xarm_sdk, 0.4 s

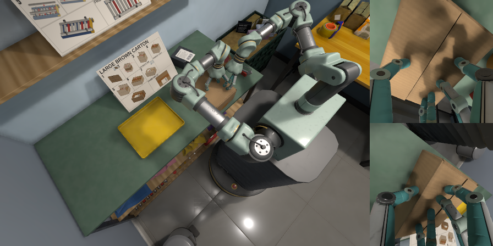R 400 -64 931, 0 47 -88, 0 88 47, 61, tips 0 -38 146, 34 19 147, -34 19 147. L 445 -16 940, 0 1 -100, 87 -49 0, 101, tips 0 60 147, 48 -28 147, -52 -30 146. Base. Camera 77 506 1782, 32 -24 -91, -68 -73 -5
right.set_servo_cartesian([400.2, -64.2, 931.1, 152.2, 0.1, -179.9])
right.set_gripper_position(363)
right.move_thumb(0.0, -37.5, 146.5)
right.move_index(33.7, 19.2, 146.9)
right.move_middle(-33.7, 18.8, 146.7)
left.set_servo_cartesian([444.6, -16.2, 940.5, -179.9, -0.6, 60.4])
left.set_gripper_position(604)
left.move_thumb(0.0, 60.2, 146.9)
left.move_index(48.0, -28.1, 146.7)
left.move_middle(-51.8, -29.6, 146.3)
base.move(0.0, 0.0, 0.0)

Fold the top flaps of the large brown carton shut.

right.set_servo_cartesian([400.5, -118.4, 960.7, 152.8, 0.1, -179.6])
right.set_gripper_position(336)
right.move_thumb(0.0, -37.4, 146.9)
right.move_index(32.1, 15.1, 146.7)
right.move_middle(-32.2, 17.8, 146.2)
left.set_servo_cartesian([445.2, -15.0, 937.7, -180.1, -0.2, 60.4])
left.set_gripper_position(638)
left.move_thumb(0.0, 60.0, 146.9)
left.move_index(56.5, -30.6, 146.7)
left.move_middle(-52.0, -29.6, 146.3)
base.move(0.0, -0.1, 0.0)
